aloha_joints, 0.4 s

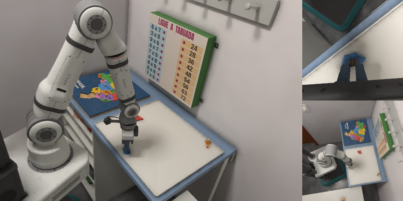R joints 32 21 144 0 15 -161, 322 -166 788, 0 0 -100, 77 64 0, 11. Torso joints 430. Camera -298 -617 1580, 71 41 -57, 56 -82 10
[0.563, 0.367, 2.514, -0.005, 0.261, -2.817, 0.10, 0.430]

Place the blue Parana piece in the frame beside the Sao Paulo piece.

[0.563, 0.345, 2.514, -0.005, 0.283, -2.817, 0.00, 0.430]
